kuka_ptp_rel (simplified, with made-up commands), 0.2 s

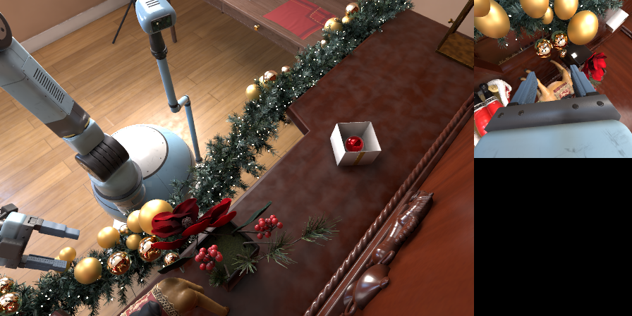R joints -55 -19 -53 119 43 70 -57, 552 103 145, 7 82 -56, -74 42 53, 66. Camera 729 466 808, -52 1 -86, 2 100 0

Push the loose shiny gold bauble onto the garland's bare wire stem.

END
